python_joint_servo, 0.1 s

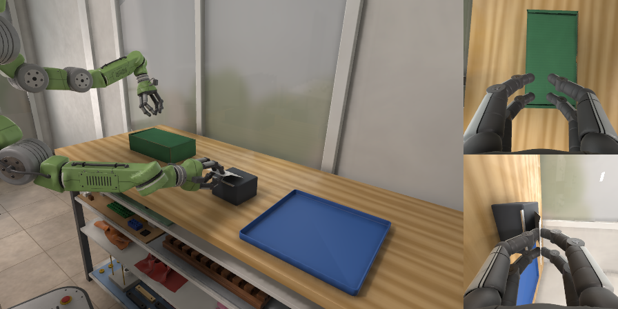R joints 37 -26 54 61 87 -55 -63, 595 -365 116, 96 15 -24, 24 3 97, 0, tips 19 -5 145, 18 5 146, -18 5 146, -18 -5 146. L joints 16 40 31 37 76 -136 58, 666 263 181, 11 -39 -91, -96 -27 0, 20, tips 19 18 147, 18 -18 147, -18 -17 146, -18 18 147. Torso joints 733. Base. Camera 96 -1063 508, 58 73 -36, 79 -61 3
right.servo_j([0.647, -0.462, 0.951, 1.067, 1.513, -0.961, -1.108])
right.gripper.move(0.000)
right.move_thumb(0.019, -0.005, 0.145)
right.move_index(0.018, 0.005, 0.146)
right.move_middle(-0.018, 0.005, 0.146)
right.move_ring(-0.018, -0.005, 0.146)
left.servo_j([0.287, 0.695, 0.545, 0.653, 1.334, -2.374, 1.010])
left.gripper.move(0.020)
left.move_thumb(0.019, 0.018, 0.147)
left.move_index(0.018, -0.018, 0.147)
left.move_middle(-0.018, -0.017, 0.146)
left.move_ring(-0.018, 0.018, 0.147)
torso.move(0.733)
base.move(0.000, 0.000, 0.000)

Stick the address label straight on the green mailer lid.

right.servo_j([0.627, -0.532, 1.082, 1.108, 1.362, -1.016, -0.914])
right.move_thumb(0.019, 0.013, 0.134)
right.move_index(0.018, -0.026, 0.126)
right.move_middle(-0.018, -0.026, 0.126)
right.move_ring(-0.018, 0.026, 0.126)
left.servo_j([0.287, 0.697, 0.542, 0.652, 1.332, -2.372, 1.008])
left.move_middle(-0.018, -0.018, 0.147)
